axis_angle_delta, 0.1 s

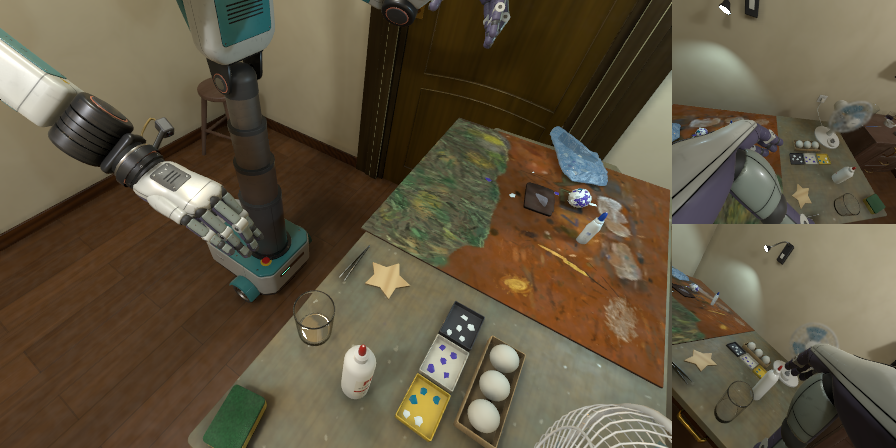R 445 -439 204, 32 9 -94, 93 17 33, 93, tips 15 -10 122, 21 103 119, 4 105 123, -13 105 119, -28 102 98. L 574 43 417, -7 -77 -63, -96 -13 26, 93, tips 15 10 122, 21 -103 119, 4 -105 123, -13 -106 119, -28 -102 98. Camera 765 -624 603, -37 56 -74, 82 58 3

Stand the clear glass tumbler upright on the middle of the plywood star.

right position: 0.9 0.3 -1.7; rotation: 0.60 -0.06 -0.80 15.7
left position: 0.0 0.0 0.0
